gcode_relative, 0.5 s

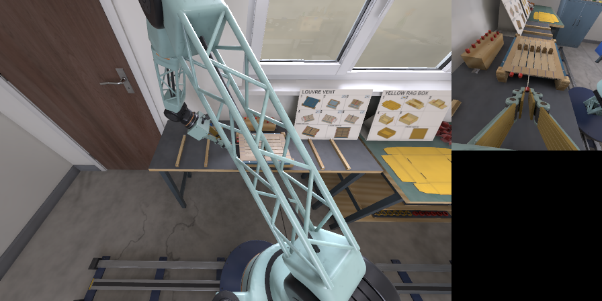R 656 205 47, 0 -71 -70, -100 0 0, 11. Base. Head 0 50. Camera 57 210 707, 64 0 -77, 0 -100 0

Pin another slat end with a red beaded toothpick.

G91 G1 X-0.1 Y-12.6 Z0.1 A0.0 B0.0 C0.0 S0.0
